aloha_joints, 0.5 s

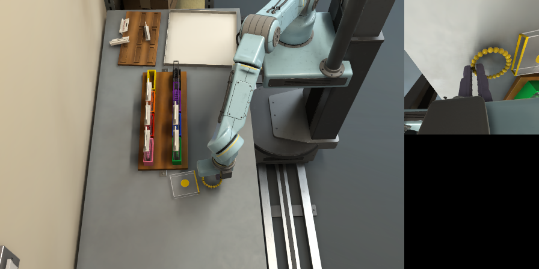R joints -59 63 12 59 -32 69 -49, 358 606 30, 1 0 -100, 98 18 1, 8. Torso joints 494. Base. Camera 440 1237 1281, -2 -53 -85, -100 3 0
[-1.023, 1.100, 0.213, 1.028, -0.562, 1.213, -0.848, 0.12, 0.494, 0.000, 0.000, 0.000]

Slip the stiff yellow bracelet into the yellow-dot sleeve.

[-0.995, 1.165, 0.218, 0.925, -0.579, 1.260, -0.941, 0.00, 0.494, 0.000, 0.000, 0.000]
